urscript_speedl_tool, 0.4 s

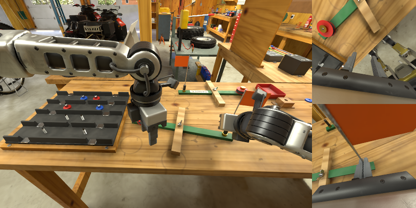R 260 342 329, 17 70 70, 97 0 -24, 2. L -20 296 249, 1 100 0, 44 0 -90, 44. Base. Camera 412, 0 61 79, 100 0 0

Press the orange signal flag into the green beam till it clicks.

speedl(in_tool([0.016, 0.000, -0.029, 0.00, 0.00, 0.00]), a=5) # right
rq_move(255) # right
speedl(in_tool([0.000, 0.000, 0.000, 0.00, 0.00, 0.00]), a=5) # left
rq_move(153) # left
set_base([0.000, 0.000, 0.000])
